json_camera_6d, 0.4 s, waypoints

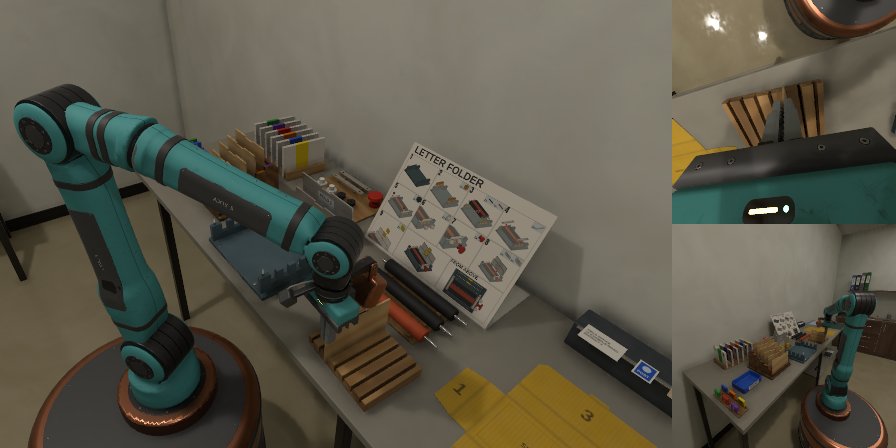R -15 218 887, -6 80 60, -58 -52 63, 3. Camera 802, 6 -80 -59
{"arm": {"position": [-0.015, 0.218, 0.887], "rotation": [-0.811, 0.306, -0.498, -0.581, -0.516, 0.629], "gripper": 0.003}}

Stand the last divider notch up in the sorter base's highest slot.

{"arm": {"position": [-0.011, 0.128, 0.831], "rotation": [-0.815, 0.303, -0.493, -0.575, -0.519, 0.632], "gripper": 0.000}}
